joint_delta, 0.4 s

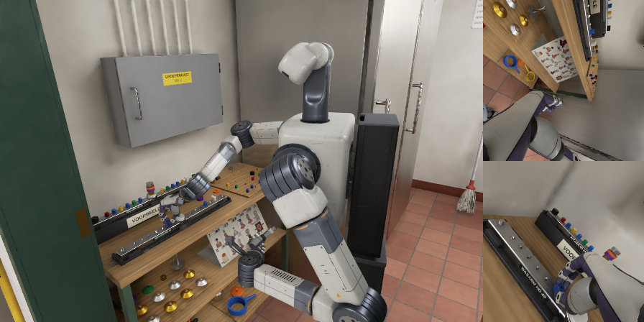R joints 82 16 -110 94 -153 66 -81, 606 12 54, 22 1 -98, 97 6 22, 6, tips 15 35 124, 23 58 125, 7 55 125, -10 43 56, -22 42 50. L joints -36 7 -14 122 77 -64 44, 214 -46 53, -29 -92 25, -64 38 66, 96, tips 15 12 123, 21 -106 124, 4 -106 125, -13 -107 122, -28 -104 102. Torso joints 693. Base. Camera -86 813 662, 38 -86 -34, -92 -39 -4

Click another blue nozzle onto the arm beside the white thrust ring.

R512485517426668451386494t502519493i498488495m500493497r500500500l500500500 L503500500500499499504500 B500500500
